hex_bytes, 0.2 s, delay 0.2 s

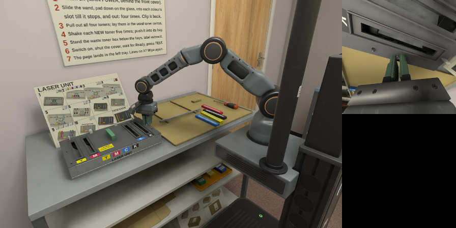R -131 422 871, 0 100 0, -92 0 40, 8. Base. Camera 495, -1 40 91, 100 4 0

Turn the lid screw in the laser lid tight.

80E7BE8008037F9D97FF2800800800
